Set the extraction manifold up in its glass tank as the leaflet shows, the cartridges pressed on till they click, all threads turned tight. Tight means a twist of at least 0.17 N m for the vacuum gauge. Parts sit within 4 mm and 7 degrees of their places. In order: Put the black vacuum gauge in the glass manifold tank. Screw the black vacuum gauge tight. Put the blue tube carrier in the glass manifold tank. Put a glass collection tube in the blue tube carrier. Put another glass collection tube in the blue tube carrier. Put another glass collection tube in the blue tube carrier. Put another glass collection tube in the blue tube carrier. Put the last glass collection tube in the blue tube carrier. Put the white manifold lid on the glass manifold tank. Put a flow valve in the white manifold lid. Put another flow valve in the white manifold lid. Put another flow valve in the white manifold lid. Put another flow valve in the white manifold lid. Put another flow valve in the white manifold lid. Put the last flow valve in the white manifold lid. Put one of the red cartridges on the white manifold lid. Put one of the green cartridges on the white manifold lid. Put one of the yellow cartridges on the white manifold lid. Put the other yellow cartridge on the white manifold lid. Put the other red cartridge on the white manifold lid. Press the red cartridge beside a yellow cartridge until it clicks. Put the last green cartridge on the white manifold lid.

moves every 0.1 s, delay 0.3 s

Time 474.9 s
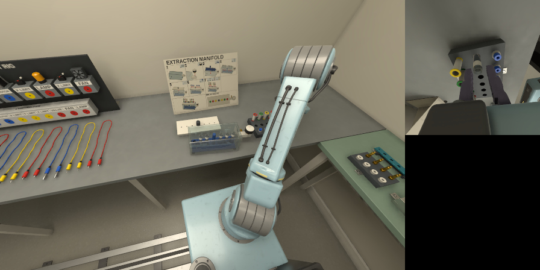C552 R616635393500600500521500402024e566545340 E485552

R500500500
hold
hold
R501500499
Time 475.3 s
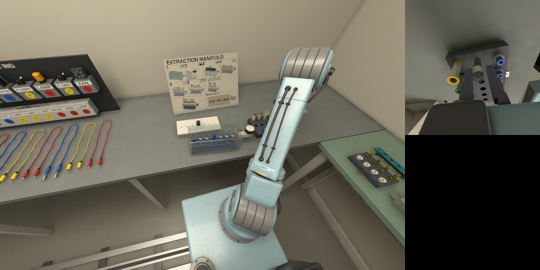C552 R615638393500600500521500402024e566546341 E485552

R501500498500500500489
hold
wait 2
R500500500500500500496
hold
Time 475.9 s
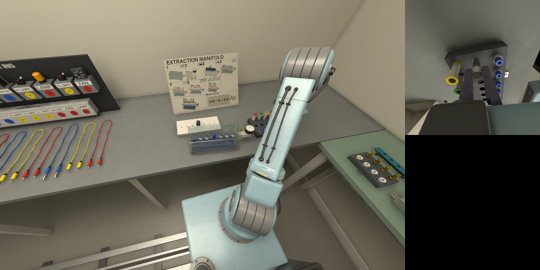C552 R616638393500600500521500402015e567546341 E485552

R500498500
R500490500
R499479500
R496466499
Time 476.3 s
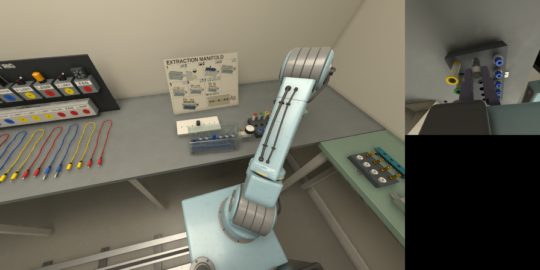C552 R616638393500600500521500402015e566546340 E485552

R492456498
R482456494
R471462491
R462471488500501500500
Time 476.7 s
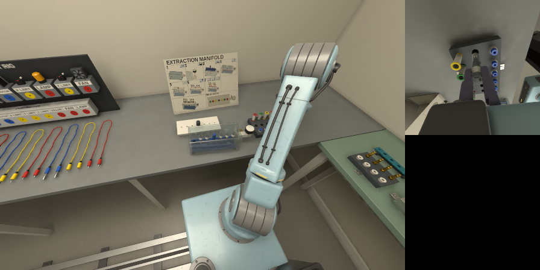C552 R615626392500600500521500402015e565542337 E485552

R455479486
R452487485
R451492485499501500500
R452496485
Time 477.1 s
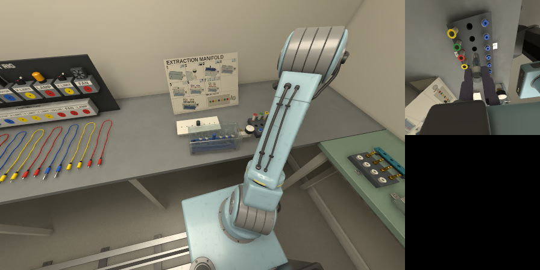C552 R601611388500600500520500402015e555533328 E485552

R450497485500501500500
R449497484
R451497484500501501500
R451498485
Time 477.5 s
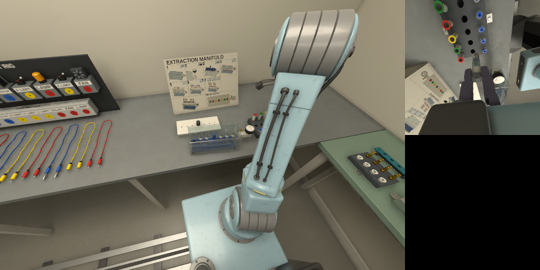C552 R579608381500600500518499402015e545525316 E485552

R451497485499501500500
R450497485500502500500
R451497485
R450497485
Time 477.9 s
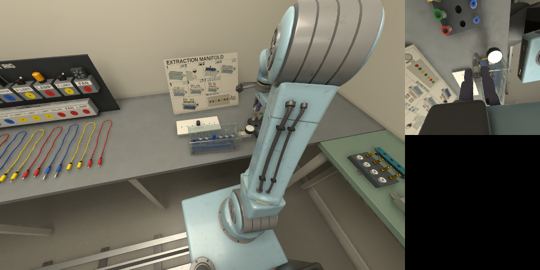C552 R557606374500600500517500401015e538520304 E485552

R451497485499501500500
R451497485
R451498485500501500500
R451499485
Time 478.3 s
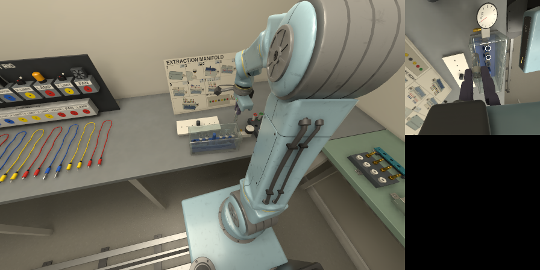C552 R535605367500600500515500401015e535517294 E485552

R451501485500501501500
R451506485
R454513486500501500500
R460523488500501500500
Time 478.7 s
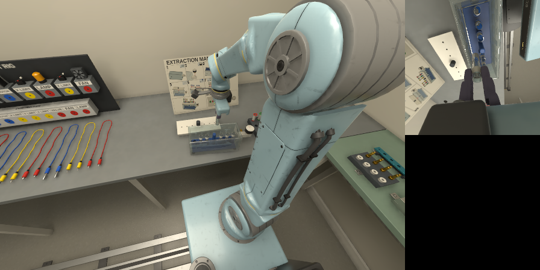C552 R513604361501600500513500401015e533517289 E485552

R469530491
R480533494
R489530497
R496522499
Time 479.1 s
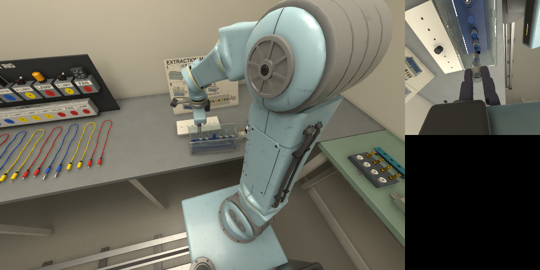C552 R495612355501600500512500401015e528517291 E485552

R500513500
R501506500
R500502500
hold
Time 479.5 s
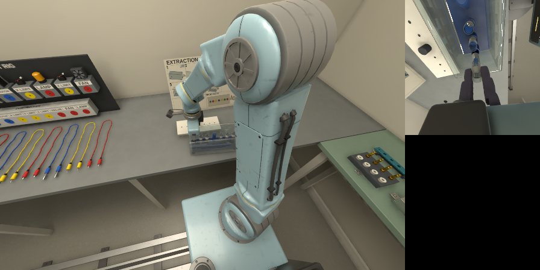C552 R490623353501600500512500401015e522519297 E485552

R500500500
hold
R500502500
R500504500499501501500
R500506500
R500508500500500500500
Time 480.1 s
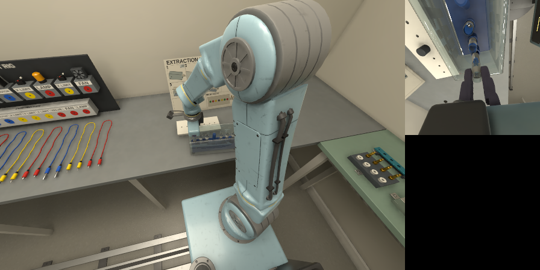C552 R490624353500600500512500401015e521520298 E485552

R500511499
R500513500
R500513500
R500512500
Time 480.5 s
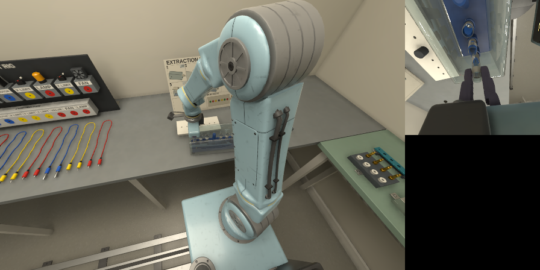C552 R490627353500600499511499401015e520520300 E485552

R500509500
R500507500
hold
hold
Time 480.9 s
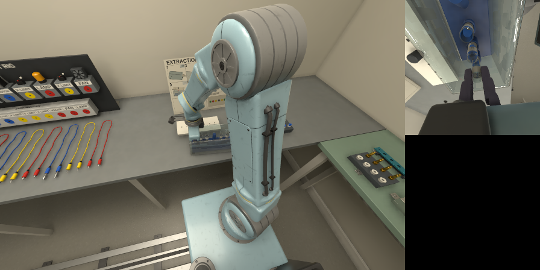C552 R490632353500600499511499401015e518522303 E485552

hold
R500500500500500500510
R500500500500500500509
hold
